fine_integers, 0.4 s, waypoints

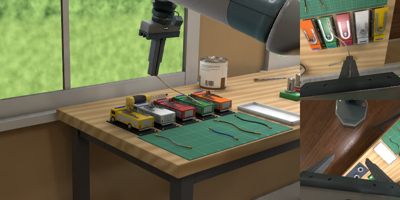R 599 66 1065, 0 0 -100, 0 100 0, 128. L 517 753 952, 11 18 -98, -83 55 0, 4. Camera -990 296 1279, 92 28 -26, 30 -95 2
59883,6638,106498,-13,-31409,36,12800,51748,75288,95184,-13965,25994,1552,374

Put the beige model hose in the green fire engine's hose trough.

59920,6613,106497,-14,-31411,15,12800,55244,75380,93356,-13961,25999,1467,0
